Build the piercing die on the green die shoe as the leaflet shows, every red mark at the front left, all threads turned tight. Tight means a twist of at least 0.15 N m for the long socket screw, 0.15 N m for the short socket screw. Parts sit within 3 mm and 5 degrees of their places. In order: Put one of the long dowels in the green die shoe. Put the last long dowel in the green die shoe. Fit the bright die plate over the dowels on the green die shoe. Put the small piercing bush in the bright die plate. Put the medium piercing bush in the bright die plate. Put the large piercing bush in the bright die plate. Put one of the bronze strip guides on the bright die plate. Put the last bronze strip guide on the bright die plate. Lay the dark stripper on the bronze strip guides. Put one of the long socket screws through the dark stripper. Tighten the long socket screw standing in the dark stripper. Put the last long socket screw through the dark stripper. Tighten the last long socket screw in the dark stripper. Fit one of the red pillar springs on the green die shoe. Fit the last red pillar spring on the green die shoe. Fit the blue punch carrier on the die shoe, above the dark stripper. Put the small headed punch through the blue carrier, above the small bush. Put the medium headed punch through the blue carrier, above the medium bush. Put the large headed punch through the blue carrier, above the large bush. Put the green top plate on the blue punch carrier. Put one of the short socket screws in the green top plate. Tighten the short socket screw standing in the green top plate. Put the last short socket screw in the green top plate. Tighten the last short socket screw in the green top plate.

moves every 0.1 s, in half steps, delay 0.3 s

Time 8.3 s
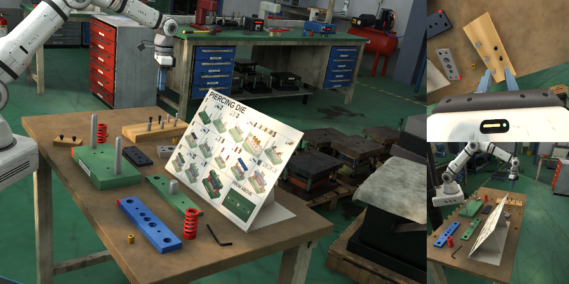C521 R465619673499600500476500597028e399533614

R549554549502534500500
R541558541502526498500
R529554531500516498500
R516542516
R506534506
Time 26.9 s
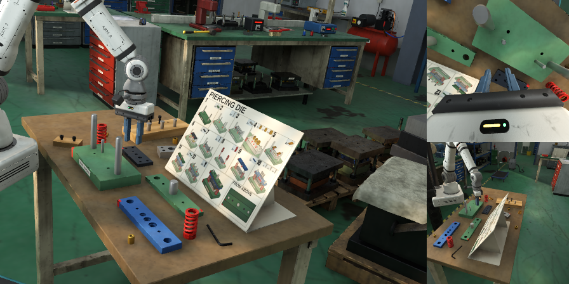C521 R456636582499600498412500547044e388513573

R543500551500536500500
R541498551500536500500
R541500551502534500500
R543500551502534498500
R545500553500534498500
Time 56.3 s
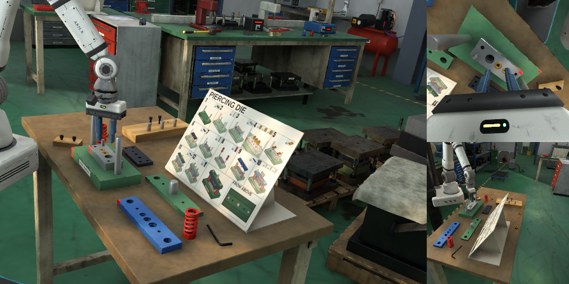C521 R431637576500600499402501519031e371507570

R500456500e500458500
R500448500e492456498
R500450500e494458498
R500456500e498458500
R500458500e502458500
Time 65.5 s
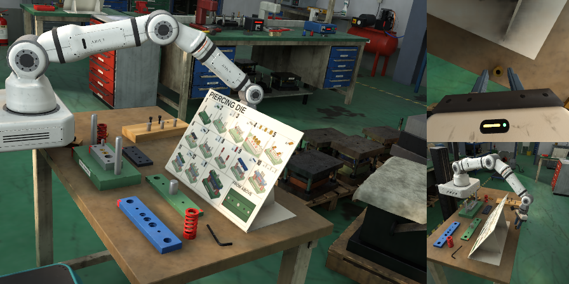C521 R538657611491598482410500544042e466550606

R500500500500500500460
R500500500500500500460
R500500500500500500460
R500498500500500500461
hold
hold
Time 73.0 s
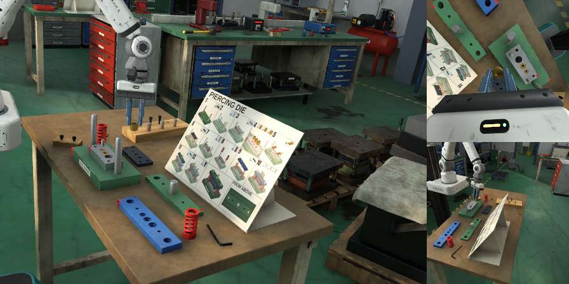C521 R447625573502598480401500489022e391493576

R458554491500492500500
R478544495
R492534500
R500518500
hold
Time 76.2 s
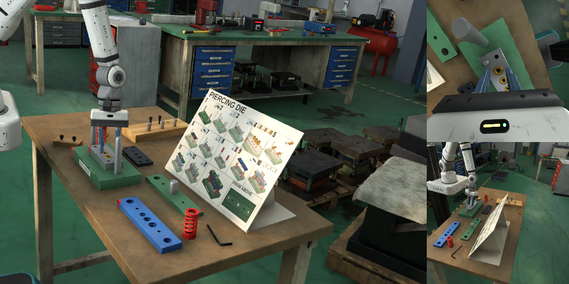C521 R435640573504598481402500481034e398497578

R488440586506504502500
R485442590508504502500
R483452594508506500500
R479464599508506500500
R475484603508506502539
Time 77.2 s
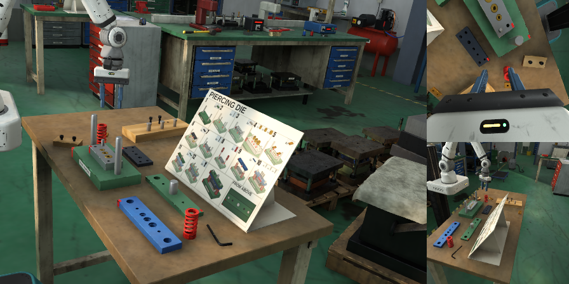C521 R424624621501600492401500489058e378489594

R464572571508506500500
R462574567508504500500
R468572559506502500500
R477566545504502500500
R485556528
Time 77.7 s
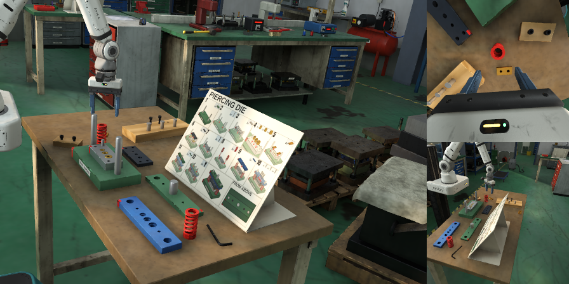C521 R415641639500600497400500493073e384499611

R492544510
R498526502502500500500
R500510500
hold
hold
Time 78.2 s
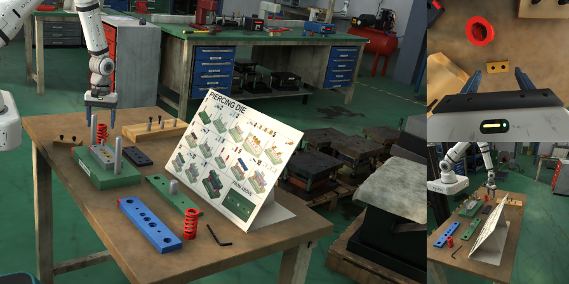C521 R412654646500600499400500494073e388508621

R500514498
R500528498
R502532498
R500526500
R500514498
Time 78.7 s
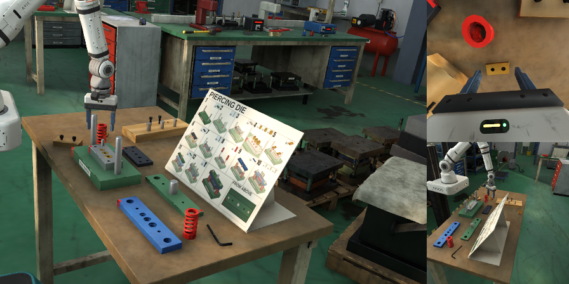C521 R412657645500600499400500494073e390511623

R500504500
R500500500
R498500500500500500460
R498500500500500500460
R500500500500500500460
R500500500500500500460
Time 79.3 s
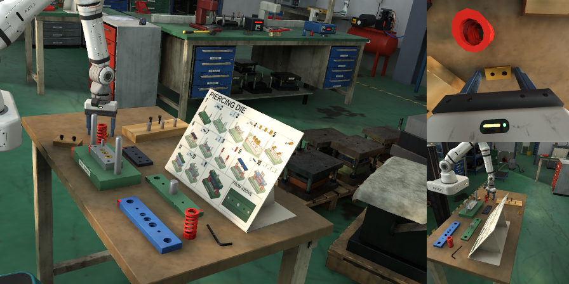C521 R412661645500600499400500494073e391513624

R500498498500500500460
R500498498500500500490
R500500500500500500490
R500500500500500500490
hold
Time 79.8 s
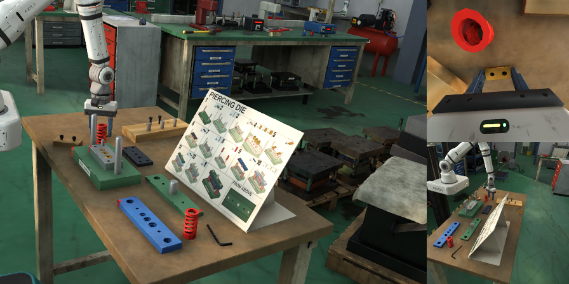C521 R412661645500600499400500494055e391513624

hold
hold
hold
R500482500
R500462500500502500500
R500440496500506500500
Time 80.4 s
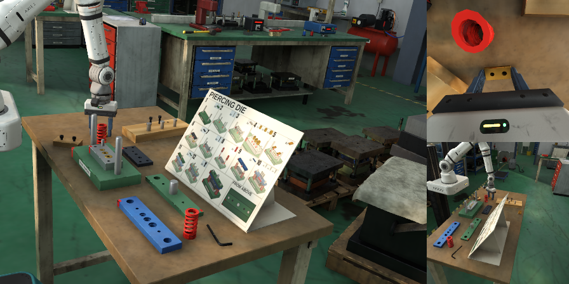C521 R412661645500600499400500494055e391513624

R500426488500514500500
R505420472500536500500
R507420458500558500500
R509426456500568500500
R509434456500572500500
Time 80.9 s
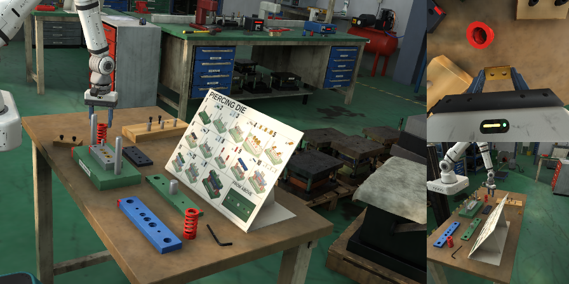C521 R412645642500600500400500508055e384501615

R509440460500572500500
R507444460500570502500
R507448458500570502500
R507454458500572500500
R507458456498572500500
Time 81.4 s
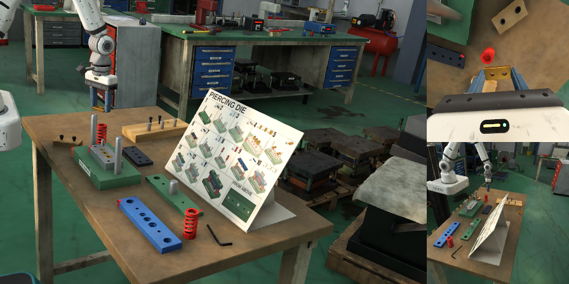C521 R414629632500600500422500562055e376490599

R509460454498570500500
R511464450500570500500
R512470444500572500500
R510478440500572500500
R512486440500570500500
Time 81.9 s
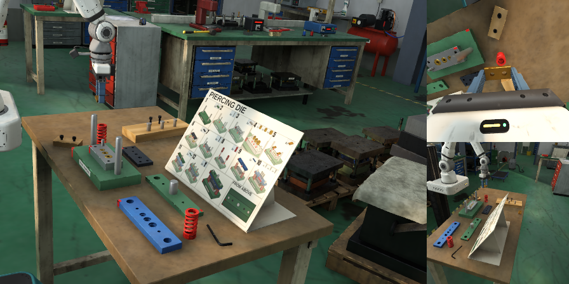C521 R417616619500600500484500599055e368484587

R514496436500570500500
R514506432500570502500
R514518428498570502500
R514534428498568500500
R512560440498558498500
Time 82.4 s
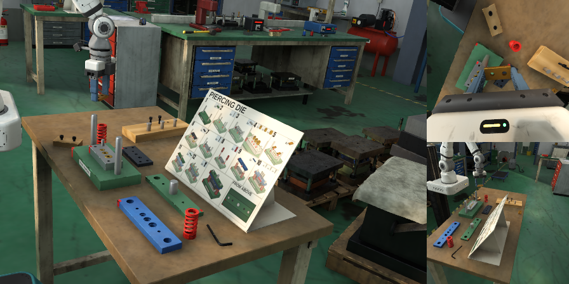C521 R420613602499600501549500587055e366482579

R509580454498544500500
R507582476500524500500
R502572492
R498554498
R500536500
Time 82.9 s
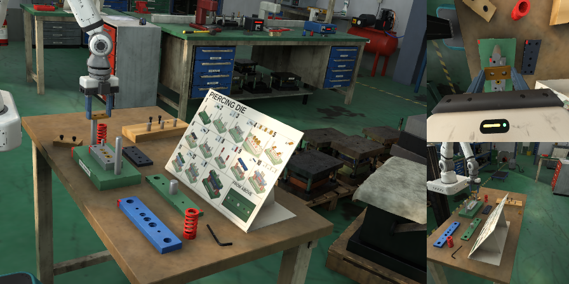C521 R423630588499600500583501555055e382488578

R500518500
hold
hold
hold
R502504500
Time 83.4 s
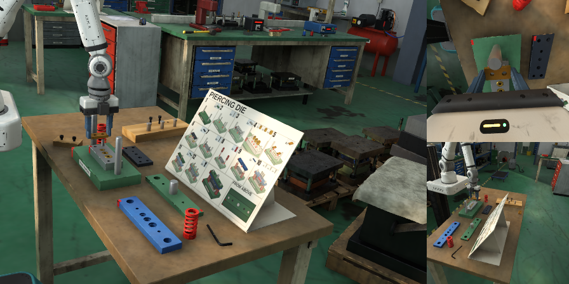C521 R423639588499600500583500556055e390493580

R502508500
R502510500
R502510500
R500508500
R500508500
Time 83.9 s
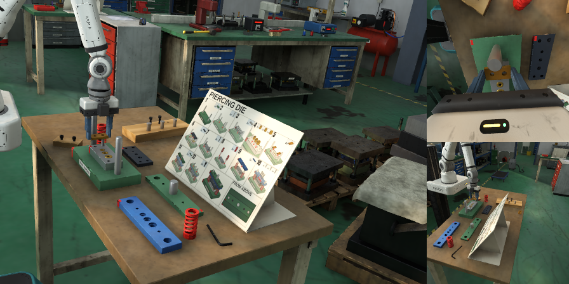C521 R423640588499600500583501556055e392494581

R500514500
R500520500
R500522500
R500520500
R500512500
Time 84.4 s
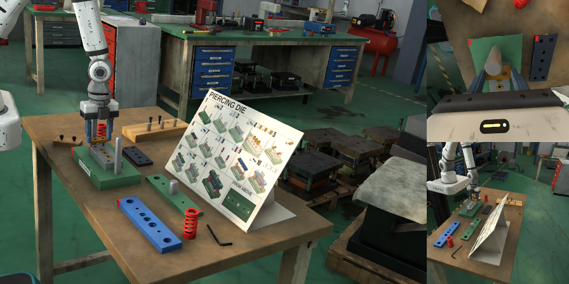C521 R423643588499600500583501556055e396496581

hold
hold
R500502500502498502512
hold
R500502500500500500500
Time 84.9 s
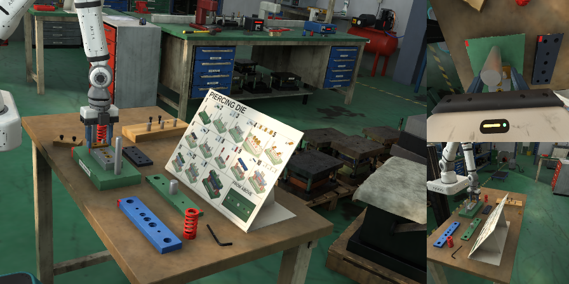C521 R423646588499600500583501556055e398498582

hold
hold
hold
R498490500
R500472500
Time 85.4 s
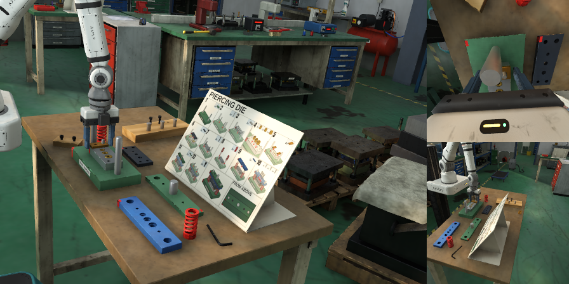C521 R423647588499600500583501556067e399498582

R506454504500498500500
R516442514500496500500
R535454533500488500507
R561482554498476498500
R574506564498468498500
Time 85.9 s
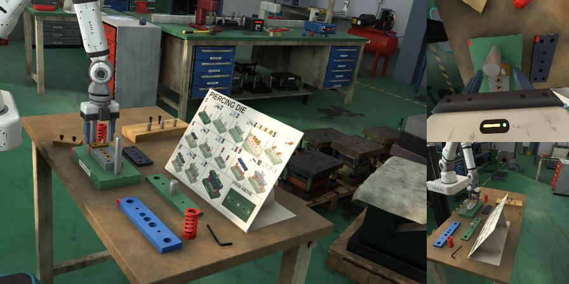C521 R424640589499600501582501557067e391493581

R576512564498464498500
R568512560498462498500
R564510558498462498500
R563510554500464496500
R559510552500464496500
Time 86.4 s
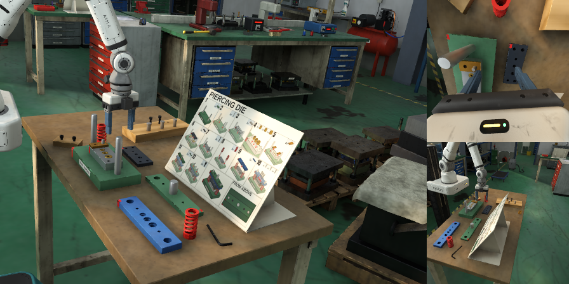C521 R443638605500600498562501578074e397499589

R557508550500464496500
R557508550498462496500
R557510548500462496500
R555510548500464498500
R555508548500464498500
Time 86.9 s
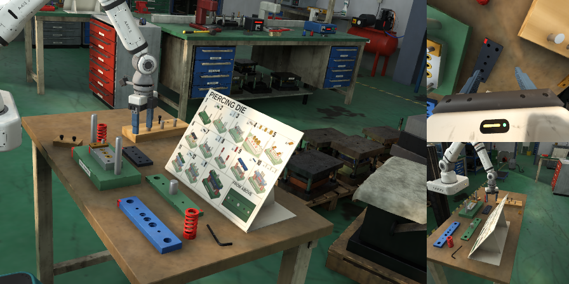C521 R459640619504600498532501595074e405508597

R555508548500464496500
R555508548500464496500
R555508550500462496500
R557510552502462496500
R559510554502464496500
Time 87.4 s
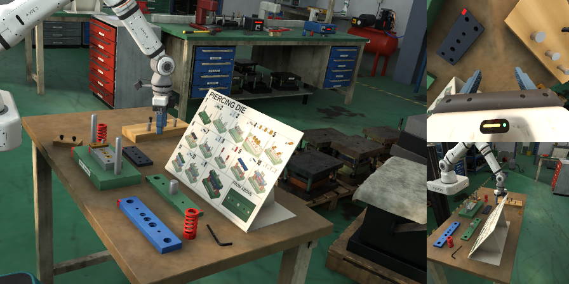C521 R474643632506600499498501600074e411518604

R563510554502464496500
R564510558502464496500
R568510562502464496500
R572512566500464496500
R568518562500470498500
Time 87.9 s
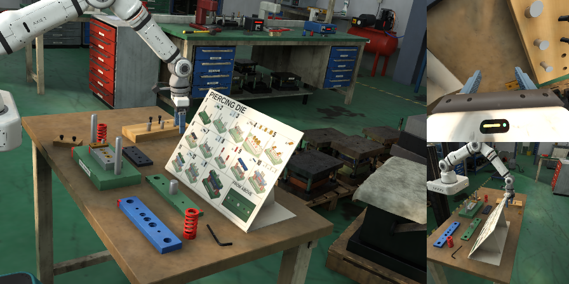C521 R489646645508600503467500594074e418533610

R557526550502480498500
R537530531502488498500
R516530514
R504524504
hold
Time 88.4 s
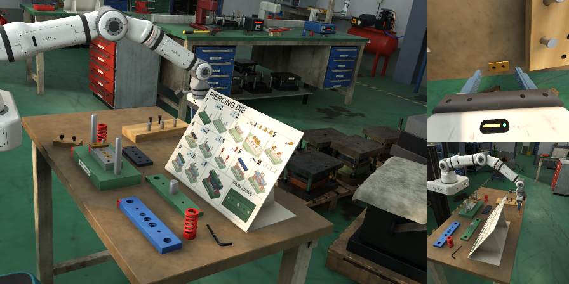C521 R506651660508599506443500582074e425559616

hold
hold
hold
R500512500
R500524500
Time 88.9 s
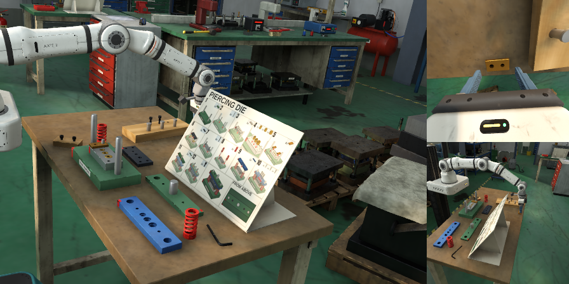C521 R507655661509599506442500582074e426562616

R500528500
R500524500
R500514498
hold
hold
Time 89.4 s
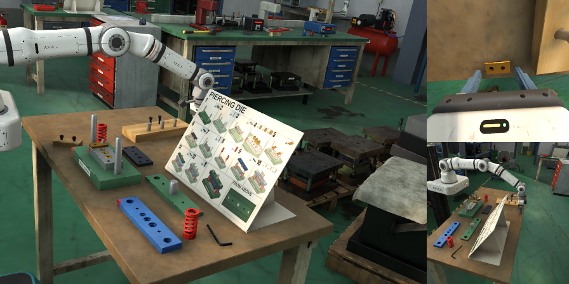C521 R507660661509599506442500582074e426566616

R498500500502500500460
R498500500500500500460
R500498500500500500460
R500498500500500500460
R500500500500500500460
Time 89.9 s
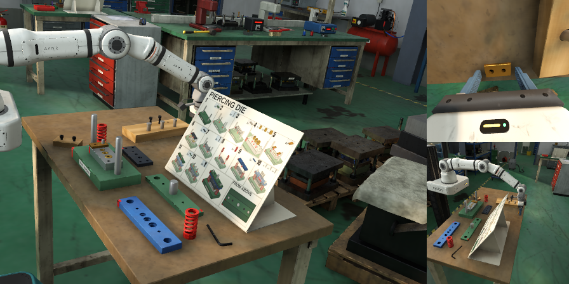C521 R507661661509599506442500582068e426566616

R500500500500500500490
R500500500500500500490
R500500500500500500490
hold
hold
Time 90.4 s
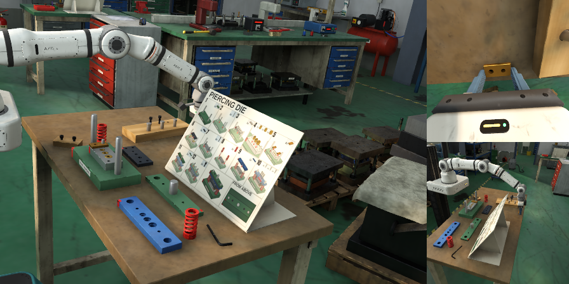C521 R507661661509599506442500582055e426566616

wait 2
R498482496
R492466490500498500500
R479460469500490500500
R460470445500482500500
R446476424500474500500
R438476416500468500500
R440476414500464500500
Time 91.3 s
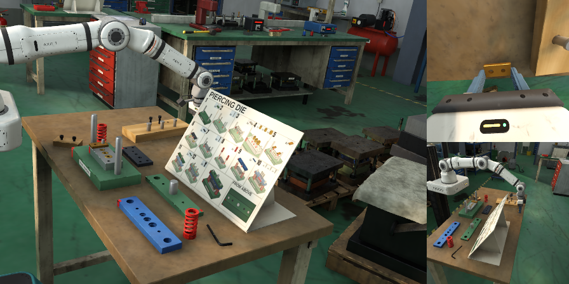C521 R503654655509599507436500577055e425551613

R442478418500462502500
R444482422498462502500
R446482426498462500500
R448482431500462500500
R450482431500462502500
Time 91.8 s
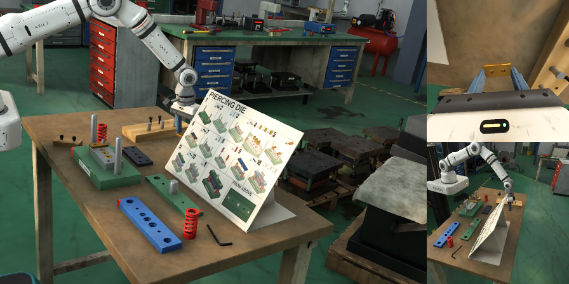C521 R488649635506599510417500555055e419527601

R452482433498462502500
R452482433498462500500
R452482433500462500500
R452484433500462502500
R452484431498462502500
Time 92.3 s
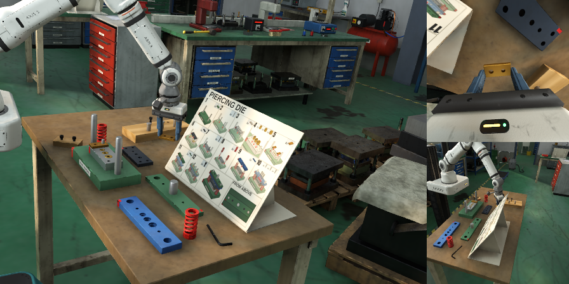C521 R475644616503599511403500522055e413514590

R450482431498462500500
R448480429500462500500
R448480425500462500500
R446482420500462500500
R442480418498462500500
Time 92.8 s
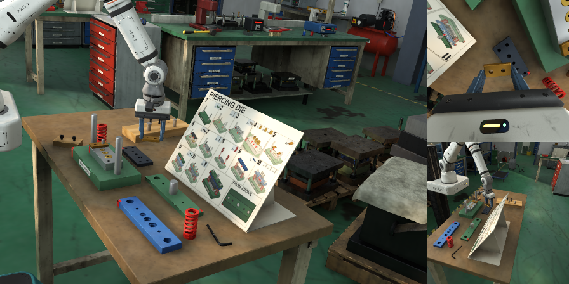C521 R461640597499599511401500487055e407505580

R438478414498464500500
R438480414498466502500
R448492427500474502500
R460504443500482500500
R477520467
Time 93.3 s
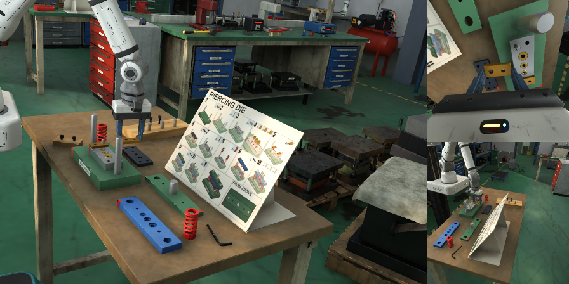C521 R446634576495599511411501454055e397496568

R494526488498498500500
R500520498
hold
hold
hold
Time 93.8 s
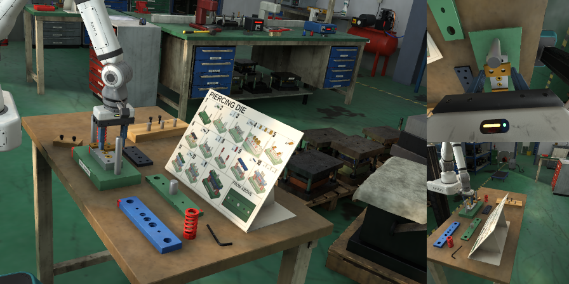C521 R438638565494599510417500444055e398497563

R500504502
R500508502
R500510500
R500510500
R500508500
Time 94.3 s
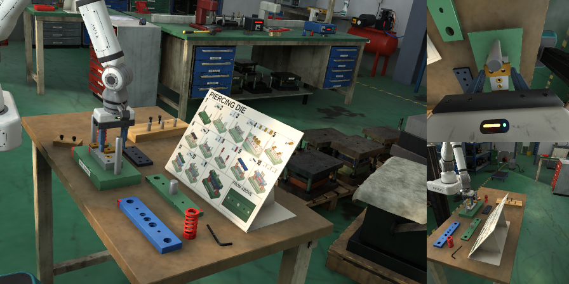C521 R438639565494599510417500444055e399498564

R500508500
R500514500
R500518500
R500522500
R500520500
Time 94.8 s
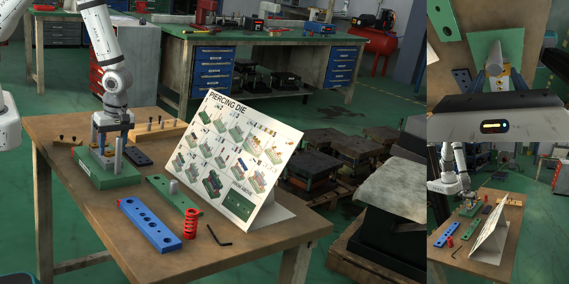C521 R438642565494599509417500444055e402500563

R500512500
hold
hold
R500502500500500500512
hold
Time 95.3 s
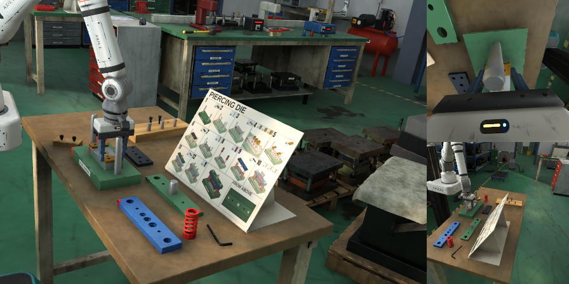C521 R438646565494599509417500444055e405502563

hold
hold
R500490500
R500474500
R502464512
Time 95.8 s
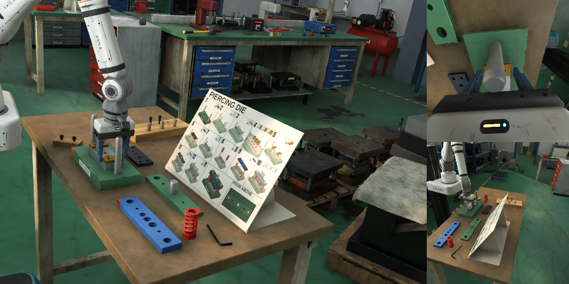C521 R438646565494599509417500444067e405502563

R509462532498500498500
R520476559496500498507
R528498581494500496500
R531512593494500496500
R533514597492500496500
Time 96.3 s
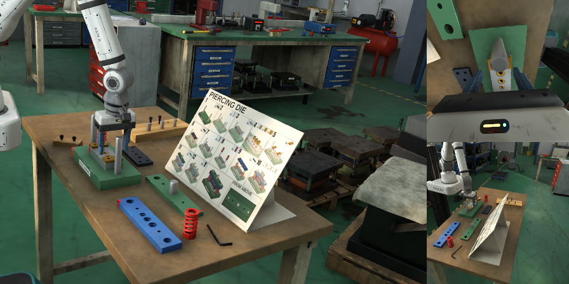C521 R440639570495600508417500444067e400498568

R533514595492500494500
R531518595494500494500
R526528577496500496500
R517544550
R509550524
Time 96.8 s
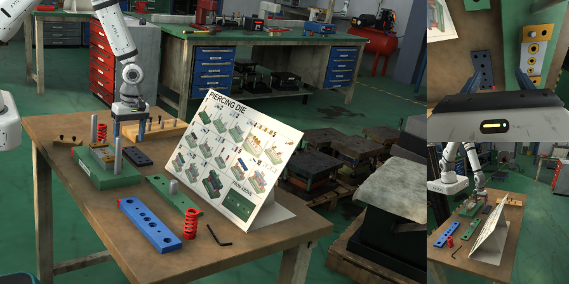C521 R449643598499600501417500444074e404503585

R504542508
R500526500
hold
hold
hold
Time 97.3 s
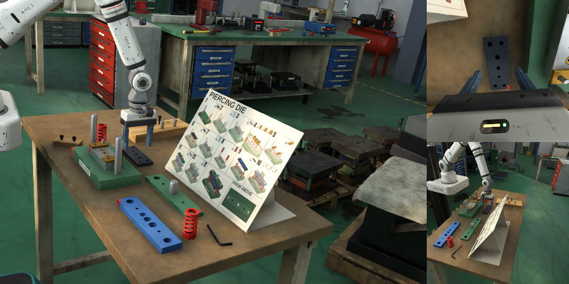C521 R452653605500600500417500444074e411512592

hold
R500514500
R500528500
R500534500
R500530500
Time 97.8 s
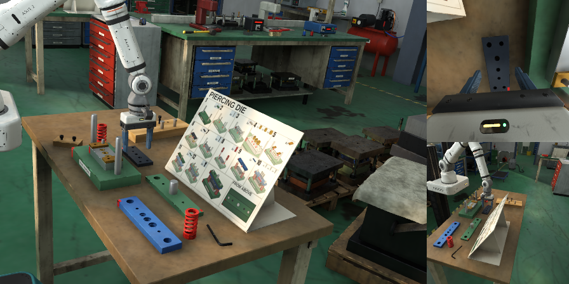C521 R452654604500600500417500444074e411513592

R498516500
hold
R500500500
R500500500500500500460
R500500500500500500460
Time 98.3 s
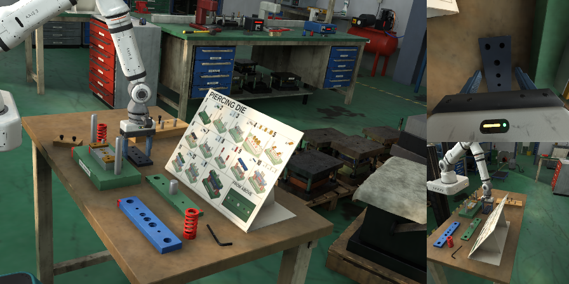C521 R452660605500600500417500444074e415517593

R500498500500500500460
R500498500500500500460
R500500500500500500460
R500500500500500500490
R500500500500500500490
R500500500500500500490
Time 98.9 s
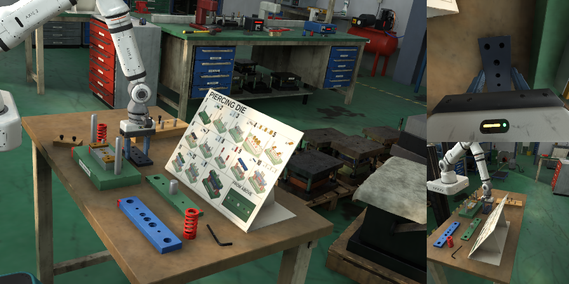C521 R452661605500600500417500444056e415517593

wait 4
R500484500
R500466500
R500442500
R498422498
R498408498
R496402496
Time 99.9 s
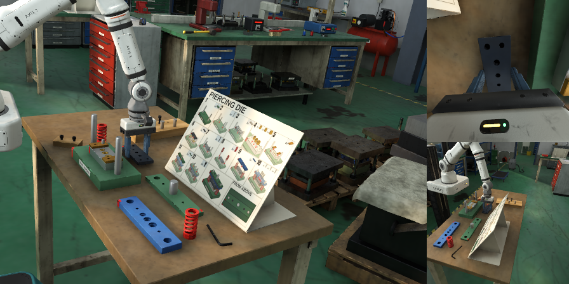C521 R452656605500600500417500444056e411513592

R490400486
R481402473
R471412459
R460426445
R452444433
